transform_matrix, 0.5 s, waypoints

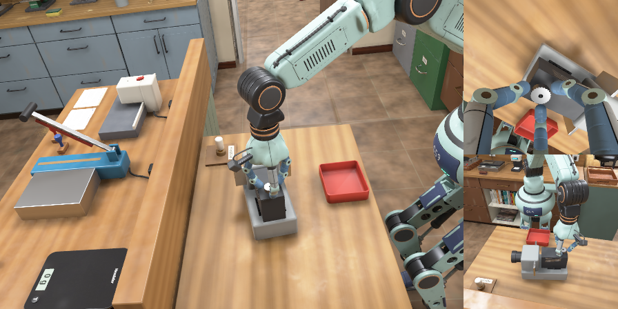R 568 213 957, 0 -1 -100, 10 -100 1, 34, tips 0 -25 147, 22 12 147, -22 12 147. Base. Camera 603 901 1594, 5 -79 -61, -99 4 -13
matrix: 0.995 0.099 0.000 0.568 0.099 -0.995 -0.008 0.213 0.000 0.008 -1.000 0.957; gripper: 0.034; thumb: 0.000 -0.025 0.147; index: 0.022 0.012 0.147; middle: -0.022 0.012 0.147
base: 0.000 0.000 0.000

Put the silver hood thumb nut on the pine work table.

matrix: 0.582 -0.813 0.001 0.568 -0.813 -0.582 -0.005 0.213 0.005 0.002 -1.000 0.957; index: 0.021 0.012 0.147; middle: -0.022 0.013 0.147
